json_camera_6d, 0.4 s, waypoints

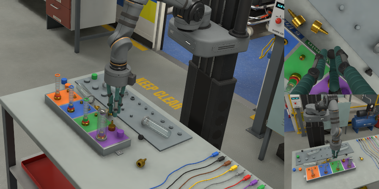R -109 67 1741, -9 86 50, 79 -24 56, 20. Base. Camera 990, 9 -86 -50
{"arm": {"position": [-0.109, 0.067, 1.741], "rotation": [-0.604, -0.448, 0.659, 0.792, -0.239, 0.562], "gripper": 0.020}, "base": [0.000, 0.000, 0.000]}

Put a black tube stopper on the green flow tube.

{"arm": {"position": [-0.153, 0.000, 1.664], "rotation": [-0.604, -0.448, 0.659, 0.792, -0.244, 0.560], "gripper": 0.014}, "base": [0.000, 0.000, 0.000]}
